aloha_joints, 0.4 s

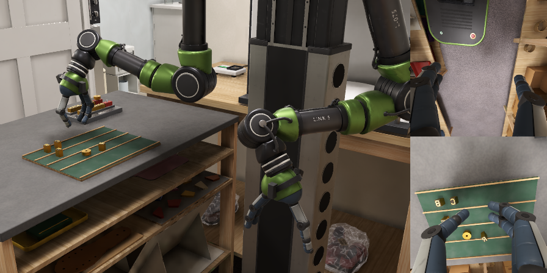R joints 71 -8 118 37 -92 108, 259 -539 85, 1 -11 -99, -99 -10 1, 33, tips 0 -26 145, 12 25 146, -12 25 146. L joints -35 -32 118 -34 -109 -59, 224 190 -15, 0 0 -100, 0 100 0, 126, tips 0 75 145, 12 -74 147, -12 -74 147. Torso joints 684. Base. Camera 955 642 533, -69 -63 -36, -68 74 0
[-0.618, -0.551, 2.062, -0.588, -1.898, -1.038, 1.00, 0.000, 0.075, 0.145, 0.012, -0.074, 0.147, -0.012, -0.074, 0.147, 1.231, -0.145, 2.053, 0.645, -1.605, 1.891, 0.26, 0.000, -0.026, 0.145, 0.012, 0.025, 0.146, -0.012, 0.025, 0.146, 0.684, 0.000, 0.000, 0.000]

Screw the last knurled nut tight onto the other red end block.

[-0.617, -0.551, 2.062, -0.587, -1.898, -1.039, 1.00, 0.000, 0.075, 0.145, 0.012, -0.074, 0.147, -0.012, -0.074, 0.147, 0.967, -0.330, 2.153, 0.525, -1.380, 2.215, 0.26, 0.000, -0.025, 0.145, 0.012, 0.025, 0.146, -0.012, 0.025, 0.147, 0.684, 0.000, 0.000, 0.000]
